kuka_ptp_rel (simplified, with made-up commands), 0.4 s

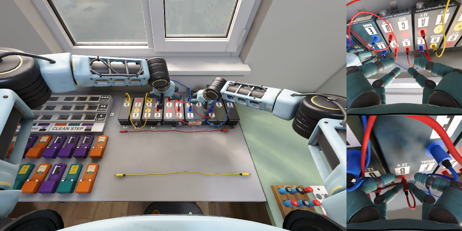R joints 79 31 -103 74 65 -44 -32, 647 -146 80, 49 14 -86, 1 99 16, 32, tips 19 -24 109, 19 24 109, -19 14 131, -19 -9 129. L joints 100 21 -110 92 72 -60 -21, 576 27 197, 47 -9 -88, 17 98 -1, 32, tips 19 24 109, 19 -24 109, -19 -16 131, -19 16 131. Torso joints 725. Base. Head 0 53. Camera 128 0 636, 60 0 -80, 0 -100 0

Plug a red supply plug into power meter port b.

R: PTP_REL {A1 0.12, A2 0.18, A3 0.12, A4 -0.16, A5 1.21, A6 0.04, A7 -2.07}
R: GRIP(31.7)
L: PTP_REL {A1 0.02, A2 0.00, A3 0.00, A4 0.05, A5 -0.01, A6 -0.02, A7 0.04}
L: GRIP(32.0)
